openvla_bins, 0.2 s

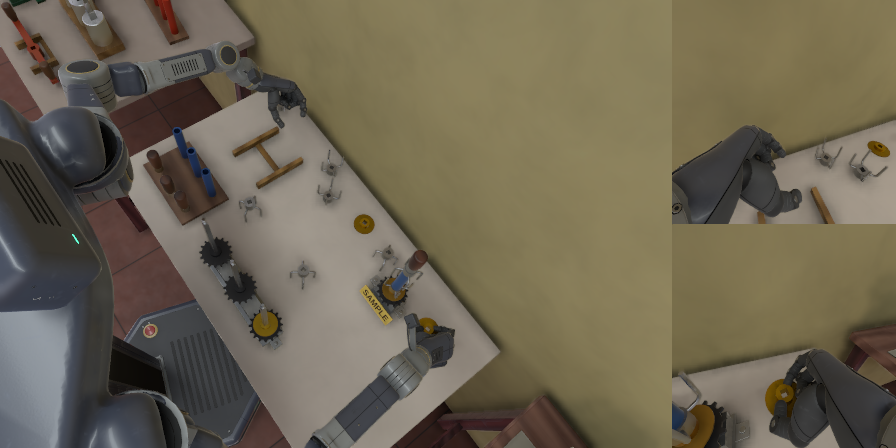R 219 249 1157, -9 -18 98, 99 2 10, 11, tips 18 28 107, 18 64 109, 7 44 63, -10 42 57, -22 42 51. L -117 -280 1272, 24 76 60, -82 49 -29, 32, tips 15 -14 125, 15 -80 125, 6 -44 75, -10 -40 66, -22 -39 59. Base. Camera 1946, 10 -38 -92

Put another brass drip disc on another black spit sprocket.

109 128 109 129 123 114 0 128 128 128 128 128 128 128 128 128 127 129 127 128 128 128 128 128 128 128 128 128 87 128 128 128 128 128 128 128 128 128 128 128 128 128 128 128 128 128 128
